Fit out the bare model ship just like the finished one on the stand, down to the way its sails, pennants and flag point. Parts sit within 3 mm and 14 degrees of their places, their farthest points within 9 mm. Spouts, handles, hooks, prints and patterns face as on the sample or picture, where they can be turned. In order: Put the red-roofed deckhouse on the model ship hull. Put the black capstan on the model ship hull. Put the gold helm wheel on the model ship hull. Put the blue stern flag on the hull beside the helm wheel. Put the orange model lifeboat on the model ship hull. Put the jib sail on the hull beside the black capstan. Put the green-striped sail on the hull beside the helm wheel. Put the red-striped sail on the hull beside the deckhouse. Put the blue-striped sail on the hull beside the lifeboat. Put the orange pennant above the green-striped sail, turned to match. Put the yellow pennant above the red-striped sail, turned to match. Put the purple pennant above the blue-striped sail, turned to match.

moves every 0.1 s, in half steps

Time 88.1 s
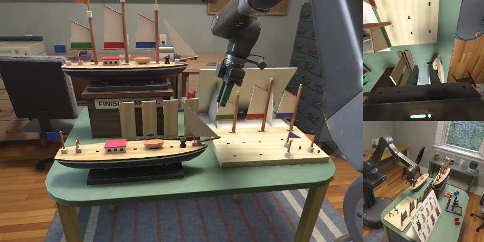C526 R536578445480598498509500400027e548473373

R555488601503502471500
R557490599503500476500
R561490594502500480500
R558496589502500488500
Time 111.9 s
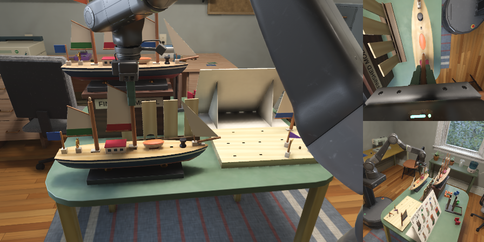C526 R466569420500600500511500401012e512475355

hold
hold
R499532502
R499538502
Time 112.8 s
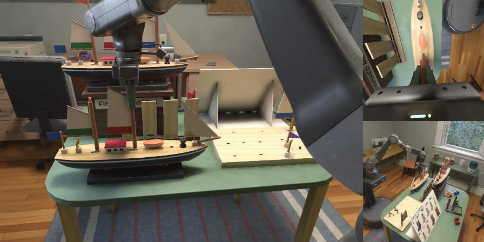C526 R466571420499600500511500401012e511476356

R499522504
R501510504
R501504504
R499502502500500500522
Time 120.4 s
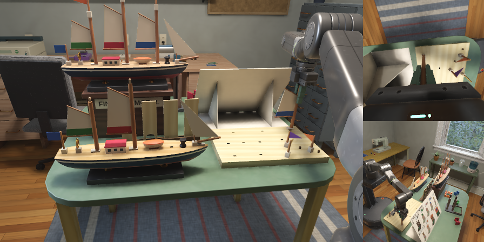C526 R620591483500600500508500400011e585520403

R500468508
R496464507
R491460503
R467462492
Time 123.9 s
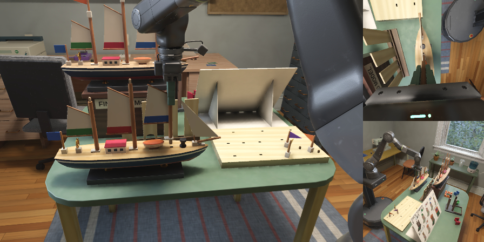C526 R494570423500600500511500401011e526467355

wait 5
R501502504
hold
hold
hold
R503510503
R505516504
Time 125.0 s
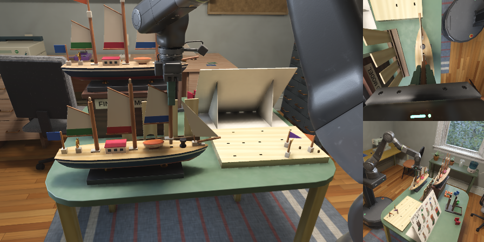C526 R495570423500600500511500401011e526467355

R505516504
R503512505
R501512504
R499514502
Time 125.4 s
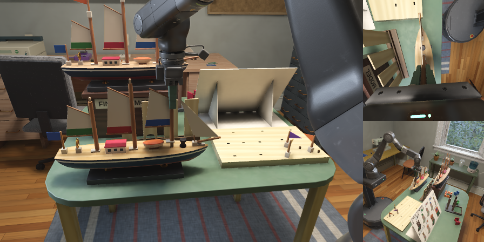C526 R495573423500600500511500401011e526468356

R501516503
R501520503
R501526504
R501528504
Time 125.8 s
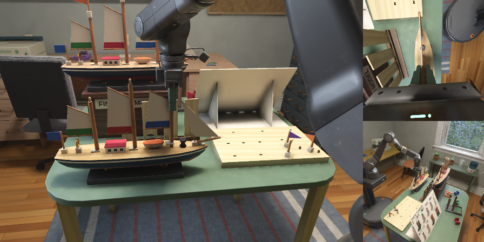C526 R495574423500600500511500401011e525468357

R501532504
R501534503
R501528503
hold
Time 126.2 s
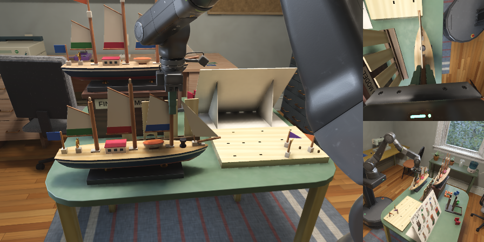C526 R495577423500600500511500401011e525469358

hold
R501520503
R501522503
R501524503
hold
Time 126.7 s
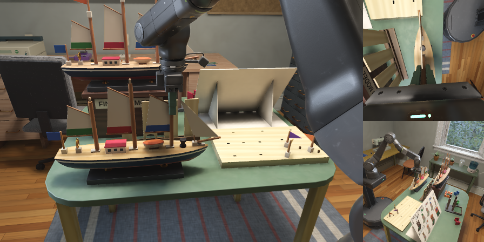C526 R495577423500600500511500401011e524469358

R501524503
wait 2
R501516503
R501508503
R501504503
R501502503501500498523
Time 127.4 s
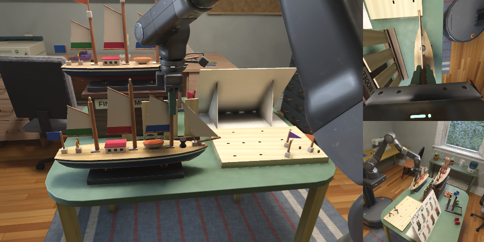C526 R495577423500600500511500401011e525469358

hold
hold
hold
hold
hold
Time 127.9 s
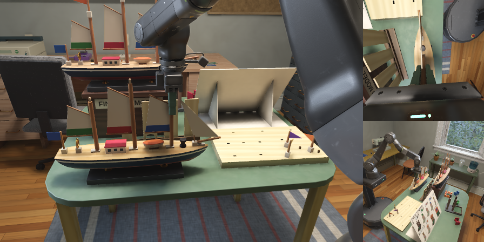C526 R495577423500600500511500401011e525469358

hold
hold
hold
hold
hold
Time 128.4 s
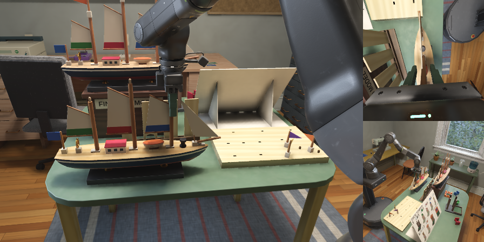C526 R495577423501600500511500401034e524469357

hold
R501484504
R501468504
R511466504500502500500
R526476504498506499500
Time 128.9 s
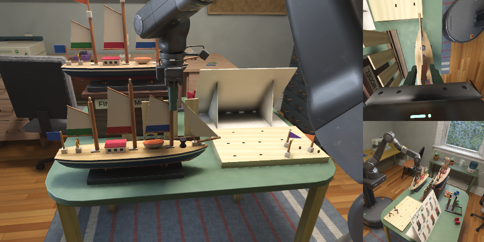C526 R496572423501600500510500401034e526467356

R552488508497510501500
R576500511499516502500
R597508511500522500500
R605514512501526498497
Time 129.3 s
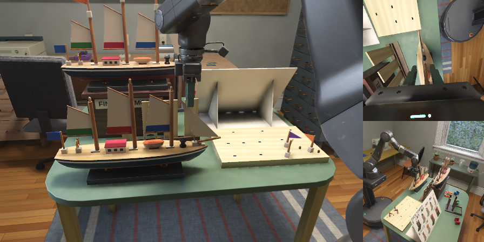C526 R511570424500600500499500400034e534464356

R607518512500530500500
R607520514500532500500
R607524514500534500500
R607528514501534498500
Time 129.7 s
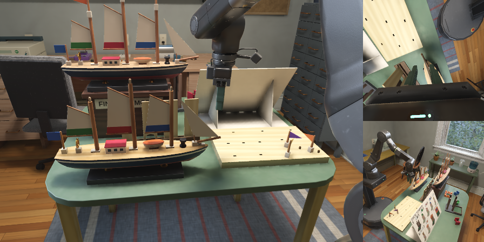C526 R534574426499600500476500403031e543463358

R604532517499536497500
R601534519498536499500
R600536521500536500500
R600538521501538498500
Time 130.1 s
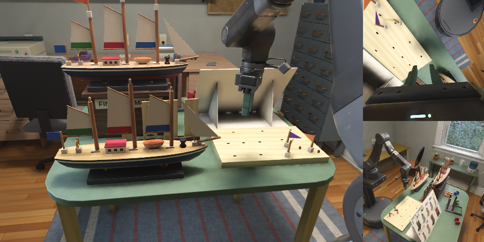C526 R556581430499600499451499413031e553465364

R600540522501538498500
R600538522501536498500
R600536521500536500500
R600534521500536500500
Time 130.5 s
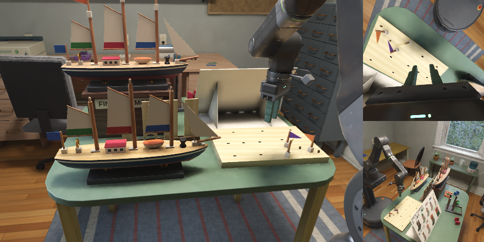C526 R578589434500600499429499430031e563470372

R602532521501534498500
R602532521501532498500
R602532521500530500500
R602534521500528500500
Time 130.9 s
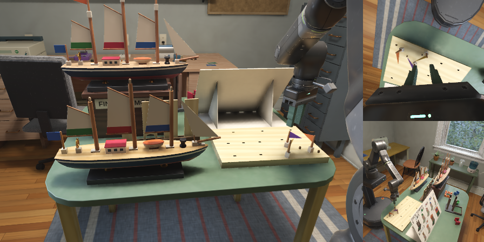C526 R600595438499600500414499449031e575477379

R595534519501526498500
R585534516501522498500
R563532513501514498500
R539528510501508498500
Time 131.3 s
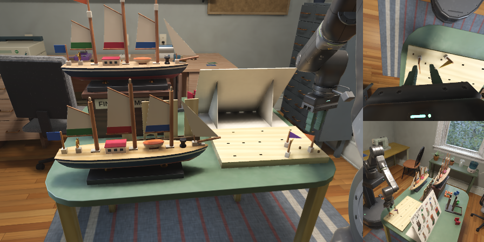C526 R618602441500600500407500464031e585485384

R515516507
hold
R499502502500500500500
hold
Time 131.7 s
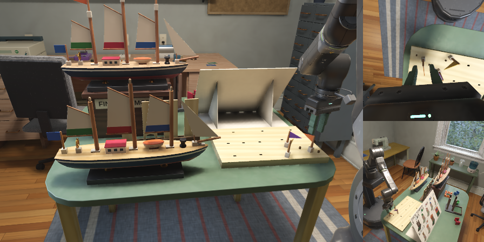C526 R620604441500600500406500465031e586486384

R499506504
R499518504
R499534502
R501548503
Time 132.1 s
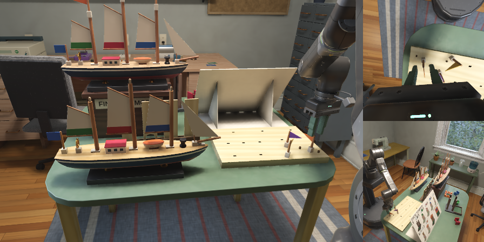C526 R621607441500600500406500465031e587488386

R501554503
R499554502
R497550501
R497536503
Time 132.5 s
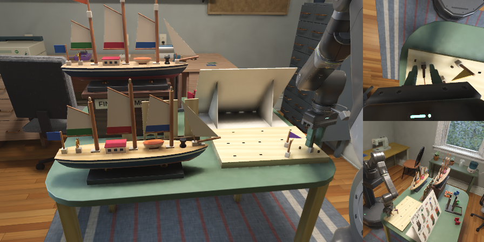C526 R621618441500600500406500465031e588495390

R499524504
R499512504
R499506502
hold
R499502502500500500469
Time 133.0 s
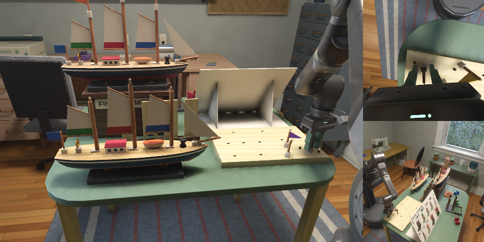C526 R621621441500600500406500465031e589497391

hold
hold
hold
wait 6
R497504503
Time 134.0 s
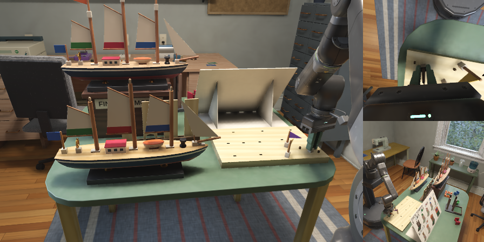C526 R621621441500600500406500465014e589496391

hold
R497504501
hold
hold
R499494504
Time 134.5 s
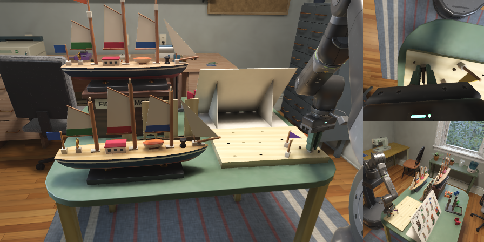C526 R621621441500600500406500465014e588496391

R499480504
R499458504
R497438501
R492416500
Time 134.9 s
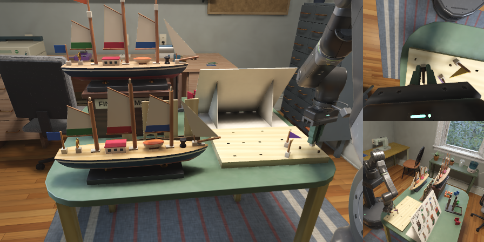C526 R621612441500600500406500465014e588491387

R481402500
R461402496498494499500
R440416492498488499500
R416438489500484500500
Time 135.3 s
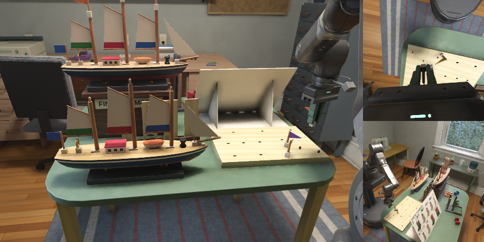C526 R613591439500600500408500461014e581478378

R399458488500482500500
R390472491498480499500
R387478494497480501500
R386478496499478502500
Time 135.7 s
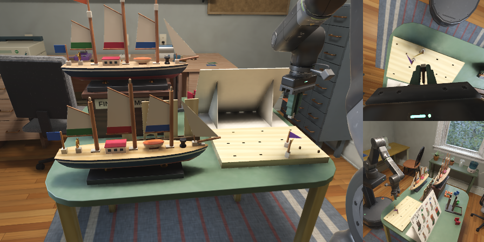C526 R590584437501600500414500448014e569470372

R387476499499476502500
R389472501500476500500
R390468504500476500500
R391464506499476502500
